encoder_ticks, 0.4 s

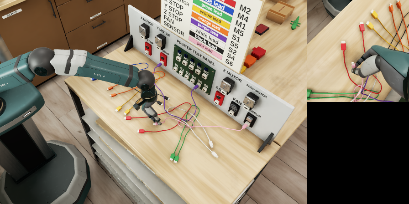R joints -48 58 55 57 -130, 548 498 28, 68 8 -72, -73 10 -68, 0, tips 16 37 124, 16 57 126, 7 44 66. Torso joints 610. Base. Camera 1023 33 1009, -45 42 -78, 69 73 -1
1497,2705,2678,2701,569,0,16,37,124,16,57,126,7,44,66,610,0,0,2048

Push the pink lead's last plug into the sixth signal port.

1494,2659,2771,2655,572,0,16,43,122,17,51,124,7,44,66,610,0,0,2048
